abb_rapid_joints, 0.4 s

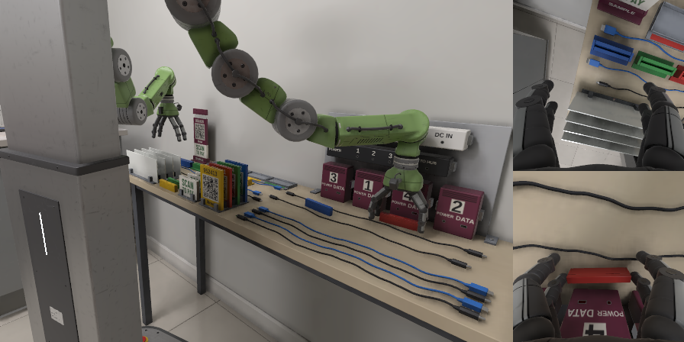R joints 54 30 14 50 145 112 10, 400 -632 25, 3 0 -100, 19 98 0, 112, tips 18 -64 147, 18 63 147, -18 59 149, -18 -59 149. L joints 17 46 -27 101 75 -165 149, 559 341 143, 2 1 -100, 1 -100 -1, 126, tips 18 74 147, 18 -74 147, -18 -74 147, -18 74 147. Torso joints 733. Base. Camera -489 -654 367, 86 45 -26, 47 -88 2
T_ROB_R: MoveAbsJ [54.5,29.9,13.5,49.8,144.9,112.2,10.1], vmax, fine, tool0;
T_ROB_R: g_MoveTo 111.8;
T_ROB_R: Set_thumb [18.4,-64.3,147.0];
T_ROB_R: Set_index [18.4,63.4,146.7];
T_ROB_R: Set_middle [-18.4,58.8,149.0];
T_ROB_R: Set_ring [-18.4,-58.7,149.0];
T_ROB_L: MoveAbsJ [16.7,46.1,-27.3,101.1,75.1,-165.0,149.2], vmax, fine, tool0;
T_ROB_L: g_MoveTo 126.1;
T_ROB_L: Set_thumb [18.4,74.0,146.6];
T_ROB_L: Set_index [18.4,-74.1,146.5];
T_ROB_L: Set_middle [-18.4,-74.1,146.5];
T_ROB_L: Set_ring [-18.4,74.1,146.5];
Set_torso [733.1];
Set_base [0.0,0.0,0.0];

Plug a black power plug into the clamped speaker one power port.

T_ROB_R: MoveAbsJ [54.4,28.5,16.5,51.6,142.3,117.1,7.7], vmax, fine, tool0;
T_ROB_R: g_MoveTo 112.3;
T_ROB_R: Set_thumb [18.4,-64.6,146.9];
T_ROB_R: Set_index [18.4,63.9,146.6];
T_ROB_R: Set_middle [-18.4,63.8,147.0];
T_ROB_R: Set_ring [-18.4,-63.7,147.0];
